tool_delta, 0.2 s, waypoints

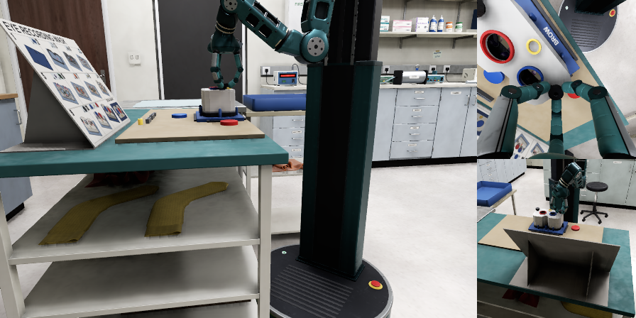R -45 25 1032, 0 100 0, 48 0 -88, 23, tips 0 -21 151, 16 10 151, -17 10 152. Base. Camera 1014, 0 26 97, 100 1 0

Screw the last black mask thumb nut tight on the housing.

R501500500500501416501t500500501i499500500m500499500 B500500500
